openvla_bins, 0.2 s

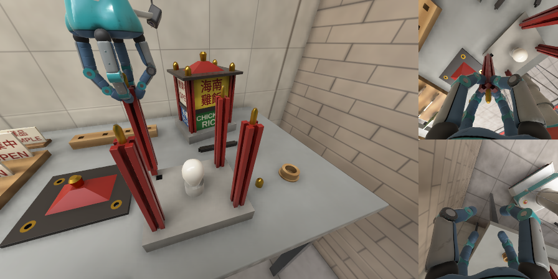R 484 84 187, 0 81 58, -100 -4 6, 55, tips 0 -34 123, 34 0 123, 0 34 123, -34 0 123. L -134 -77 234, 0 82 57, 96 -16 23, 13, tips 0 13 121, 13 0 122, 0 -13 122, -13 0 122. Base. Head 15 35. Camera 306, 0 -82 -57

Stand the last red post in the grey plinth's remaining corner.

128 128 128 128 128 128 111 128 128 128 128 128 128 128 128 128 128 128 128 133 133 127 128 128 128 0 128 128 128 128 128 128 128 128 128 128 128 128 128 128 128 128 128
